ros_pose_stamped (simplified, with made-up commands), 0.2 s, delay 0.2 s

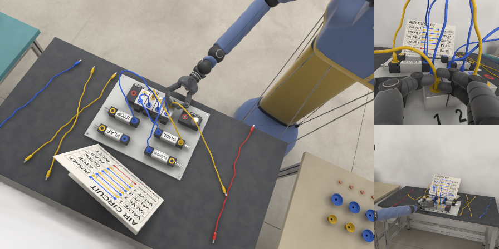R 589 -585 75, 98 -10 -15, -9 -99 6, 1, tips 0 -14 157, 15 7 162, -15 13 160. Base. Camera 1029 -331 1251, -32 -10 -94, -56 82 10
pose: {position: {x: 0.5892, y: -0.5849, z: 0.0750}, orientation: {x: 0.760, y: -0.016, z: 0.648, w: 0.051}}
gripper: {position: 0.0014}
thumb: {thumb_x: 0.0000, thumb_y: -0.0139, thumb_z: 0.1569}
index: {index_x: 0.0152, index_y: 0.0066, index_z: 0.1620}
middle: {middle_x: -0.0152, middle_y: 0.0135, middle_z: 0.1601}
base: {forward: 0.0000, left: 0.0000, turn_left: 0.000}

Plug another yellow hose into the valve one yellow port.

pose: {position: {x: 0.5897, y: -0.5848, z: 0.0720}, orientation: {x: 0.759, y: -0.016, z: 0.649, w: 0.052}}
gripper: {position: 0.0000}
thumb: {thumb_x: 0.0000, thumb_y: 0.0013, thumb_z: 0.1482}
index: {index_x: 0.0152, index_y: -0.0094, index_z: 0.1510}
middle: {middle_x: -0.0152, middle_y: -0.0012, middle_z: 0.1521}
base: {forward: 0.0000, left: 0.0001, turn_left: 0.000}
